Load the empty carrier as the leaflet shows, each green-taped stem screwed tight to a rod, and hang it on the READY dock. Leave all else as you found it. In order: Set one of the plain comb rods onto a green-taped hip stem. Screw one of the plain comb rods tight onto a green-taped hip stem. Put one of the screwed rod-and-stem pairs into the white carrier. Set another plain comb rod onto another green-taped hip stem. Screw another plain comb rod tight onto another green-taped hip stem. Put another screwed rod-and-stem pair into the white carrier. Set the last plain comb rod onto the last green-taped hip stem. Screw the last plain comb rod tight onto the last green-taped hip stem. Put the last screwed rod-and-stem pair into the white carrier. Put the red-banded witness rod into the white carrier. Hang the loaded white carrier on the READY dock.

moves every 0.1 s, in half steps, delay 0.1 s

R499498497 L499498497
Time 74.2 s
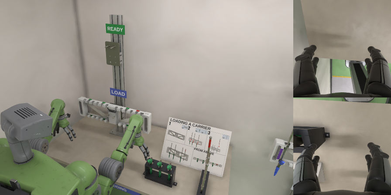C528 R489734500500600500405500533126t518426647i518574647m482574647r482426647e460699434 L359734543500600500595500467126t518574647i518426647m482426647r482574647e352698471

R499496497 L499496497
R501488498e501492503 L501488498e501490503
R501478498e501480503 L501478498e501480503
R502468496e501470503 L500468496e501470503
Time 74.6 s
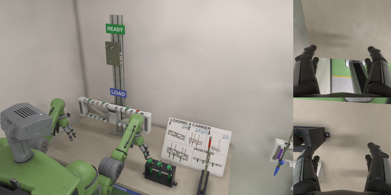C528 R489732500500600500405500533126t518426646i518574647m482574647r482426647e460696434 L359732544500600500595500467126t518574647i518426647m482426647r482574647e352696471

R500460496e501464503 L500460496e501464503
R499452497e501456503 L499450497e500456504
R499446497e500450504 L501446498e502450505
R499446497e501448503 L499448497e500452504
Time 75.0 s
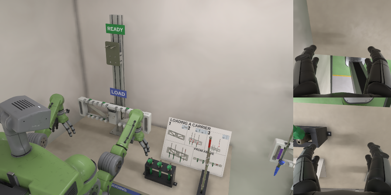C528 R489722500500600500405500533126t518426646i518574647m482574647r482426647e460687434 L359722543500600500595500467126t518574647i518426647m482426647r482574647e352686471

R499452497e501454503 L499452497e500454504
R499456497e501458503 L499454497e501456503
R499454497e502456505 L499452497e500456504
R501452498e503454503 L499452497e500456504
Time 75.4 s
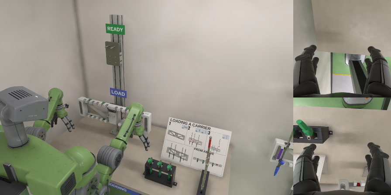C528 R489712500500600500405500533126t518426646i518574647m482574647r482426647e460677434 L359712543500600500595500467126t518574647i518426647m482426647r482574647e352676471

R501452498e503454503 L501454498e501456503
R500454496e501456503 L502454496e501456503
R500456496e501460503 L500456496e501458503
R499456497e501460503 L499456497e500458504
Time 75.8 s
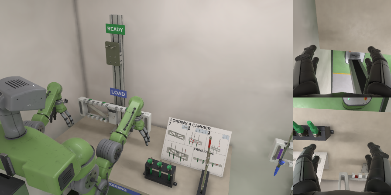C528 R489703500500600500405500533126t518426646i518574647m482574647r482426647e460669434 L359703543500600500595500467126t518574647i518426647m482426647r482574647e352669471

R499456497e502456505 L499456497e500458504
R499456497e501456503 L499454497e500458504
R499456497e503458503 L499456497e501458503
R499456497e502460505 L501456498e501458503
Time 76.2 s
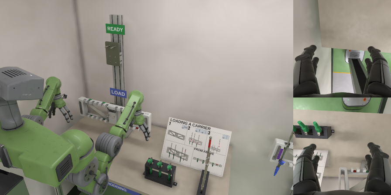C528 R489694500500600500405500533126t518426646i518574647m482574647r482426647e460660434 L359694543500600500595500467126t518574647i518426647m482426647r482574647e352660471

R499456497e502460505 L502456496e500458504
R499456497e503458503 L500456496e501458503
R501456498e503458503 L499456497e501458503
R500456496e503458503 L499456497e500458504
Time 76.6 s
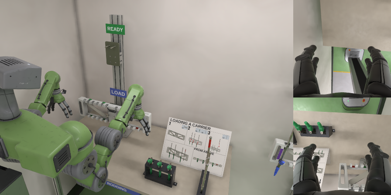C528 R489685500500600500405500533126t518426646i518574647m482574647r482426647e460651434 L359685543500600500595500467126t518574647i518426647m482426647r482574647e352651471

R500458496e501460503 L499458497e500460504
R499464497e501466503 L499464497e501464503
R499474497e501472503 L499472497e501472503
R499484497e501484503 L502482496e501482503
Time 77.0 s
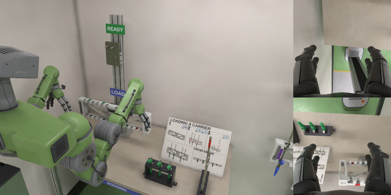C528 R489677500500600500405500533126t518426646i518574647m482574647r482426647e460643434 L359677543500600500595500467126t518574647i518426647m482426647r482574647e351642471

hold
R501496498
hold
hold
